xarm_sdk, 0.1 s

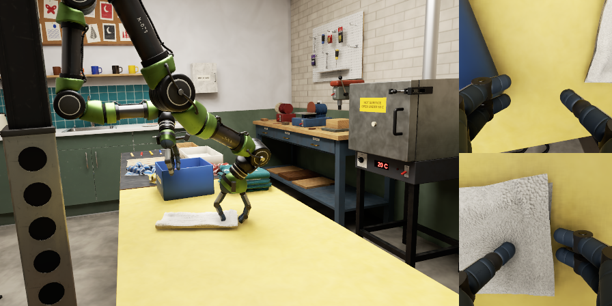R 435 -155 818, -6 4 -100, 86 -51 -7, 41, tips 0 -30 145, 12 27 146, -12 29 146. L 339 118 953, 10 -2 -99, -54 -84 -4, 52, tips 0 35 146, 12 -34 146, -12 -34 147. Base. Camera -110 -1109 1227, 49 86 -17, 86 -50 -4
right.set_servo_cartesian([435.0, -155.2, 818.4, -175.9, -0.3, 59.4])
right.set_gripper_position(279)
right.move_thumb(0.0, -30.4, 145.3)
right.move_index(11.5, 27.4, 146.2)
right.move_middle(-11.5, 28.8, 146.2)
left.set_servo_cartesian([338.9, 118.1, 952.5, -177.8, -5.7, -33.2])
left.set_gripper_position(351)
left.move_thumb(0.0, 35.3, 145.9)
left.move_index(11.5, -33.8, 146.4)
left.move_middle(-11.5, -33.9, 146.9)
base.move(0.0, 0.0, 0.0)

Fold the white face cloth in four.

right.set_servo_cartesian([433.0, -154.5, 815.8, -176.1, -0.4, 59.4])
right.set_gripper_position(226)
right.move_thumb(0.0, -26.4, 145.3)
right.move_index(11.5, 23.4, 146.2)
right.move_middle(-11.5, 25.6, 146.2)
left.set_servo_cartesian([339.2, 117.9, 952.5, -177.8, -5.7, -33.2])
left.set_gripper_position(352)
left.move_thumb(0.0, 35.9, 145.6)
left.move_index(11.5, -33.9, 146.4)
left.move_middle(-11.5, -34.3, 146.9)
